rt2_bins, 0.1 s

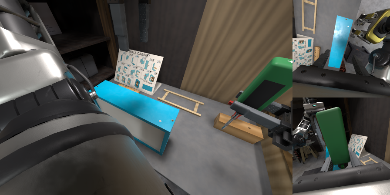R 374 40 372, -7 100 0, 100 7 1, 42. L 240 278 481, -1 -1 -100, -94 -34 1, 71. Base. Head 50 44. Camera 93 63 543, 46 55 -70, 77 -64 0

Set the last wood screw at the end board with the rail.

0 141 124 122 128 128 118 181 128 128 128 128 128 128 91 128 128 128 128 128
